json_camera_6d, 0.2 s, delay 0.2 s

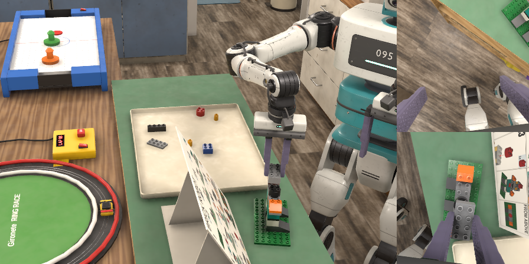R 202 103 1547, -2 85 53, -99 -7 8, 30. L 474 73 1437, -2 86 51, -80 -33 51, 128. Base. Camera 1042, 2 -86 -51
{"right": {"position": [0.202, 0.103, 1.547], "rotation": [-0.104, 0.521, -0.848, -0.994, -0.074, 0.076], "gripper": 0.030}, "left": {"position": [0.474, 0.073, 1.437], "rotation": [-0.604, 0.396, -0.692, -0.797, -0.326, 0.509], "gripper": 0.128}, "base": [0.000, 0.000, 0.000]}

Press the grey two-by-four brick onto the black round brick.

{"right": {"position": [0.205, 0.124, 1.542], "rotation": [-0.079, 0.511, -0.856, -0.997, -0.062, 0.056], "gripper": 0.000}, "left": {"position": [0.473, 0.073, 1.438], "rotation": [-0.604, 0.397, -0.691, -0.797, -0.326, 0.508], "gripper": 0.128}, "base": [0.000, 0.000, 0.000]}
